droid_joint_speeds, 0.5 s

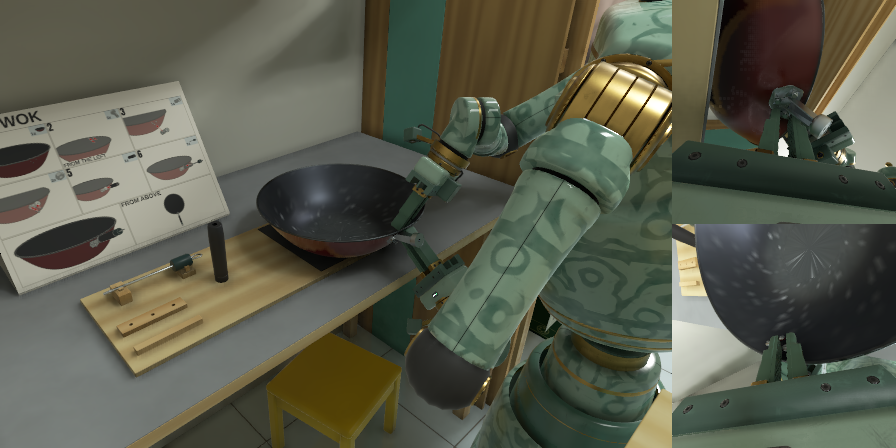R joints 58 1 -77 116 66 -114 -48, 363 135 99, 36 42 -84, 9 -91 -42, 9. L joints 26 41 -94 103 31 111 6, 342 139 77, 80 -22 56, -49 29 82, 12. Torso joints 286. Base. Camera 24 830 537, 49 -71 -50, -82 -57 1

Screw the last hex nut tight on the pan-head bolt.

[0.00, 0.00, 0.00, 0.00, 0.00, 0.00, 0.00, 0.94, -0.20, -0.02, 0.27, -0.04, -0.03, -0.18, -0.92, 1.00, 0.001, 0.000, 0.000, 0.000]
